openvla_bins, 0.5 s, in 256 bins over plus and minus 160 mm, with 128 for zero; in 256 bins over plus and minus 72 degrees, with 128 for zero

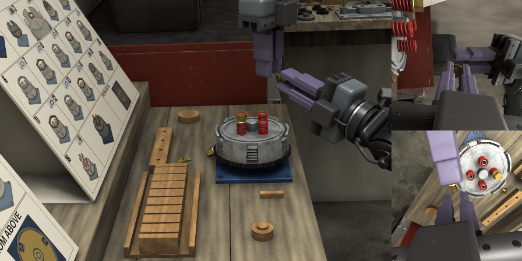R 122 -105 1008, 5 92 40, -71 31 -64, 14. L 152 -81 986, -70 -48 53, 19 -84 -51, 12. Base. Camera 468, -5 -92 -40

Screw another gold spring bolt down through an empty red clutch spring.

125 124 130 132 213 165 37 121 129 130 122 130 112 0 128 128 128
